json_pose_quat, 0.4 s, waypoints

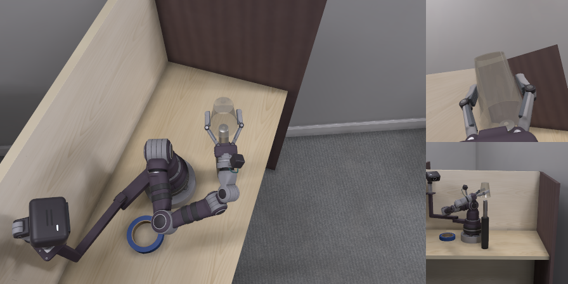R 111 143 382, -65 66 38, 71 70 0, 64. Camera 417 -203 1127, -33 33 -89, 75 66 -3
{"arm": {"position": [0.111, 0.143, 0.382], "rotation": [0.765, -0.214, -0.516, -0.320], "gripper": 0.064}}

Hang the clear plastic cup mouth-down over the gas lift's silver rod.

{"arm": {"position": [0.109, 0.143, 0.332], "rotation": [0.763, -0.215, -0.519, -0.320], "gripper": 0.063}}
